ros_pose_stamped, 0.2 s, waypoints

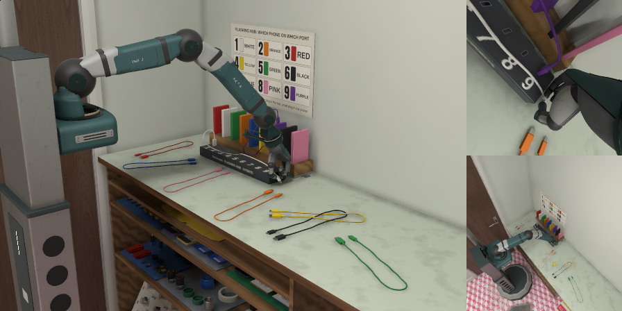R 675 -174 18, -28 -17 -94, 95 6 -30, 3, tips 17 33 105, 18 59 106, 6 43 72. Base. Camera -550 -1573 732, 56 76 -32, 80 -60 -1
pose: {position: {x: 0.6750, y: -0.1738, z: 0.0183}, orientation: {x: -0.668, y: -0.726, z: 0.159, w: 0.048}}
gripper: {position: 0.0030}
thumb: {thumb_x: 0.0175, thumb_y: 0.0331, thumb_z: 0.1053}
index: {index_x: 0.0184, index_y: 0.0590, index_z: 0.1064}
middle: {middle_x: 0.0062, middle_y: 0.0432, middle_z: 0.0717}
base: {forward: 0.0000, left: 0.0000, turn_left: 0.000}

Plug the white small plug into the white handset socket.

pose: {position: {x: 0.6751, y: -0.1738, z: 0.0183}, orientation: {x: -0.668, y: -0.725, z: 0.160, w: 0.048}}
gripper: {position: 0.0000}
thumb: {thumb_x: 0.0175, thumb_y: 0.0350, thumb_z: 0.1050}
index: {index_x: 0.0183, index_y: 0.0565, index_z: 0.1060}
middle: {middle_x: 0.0062, middle_y: 0.0432, middle_z: 0.0687}
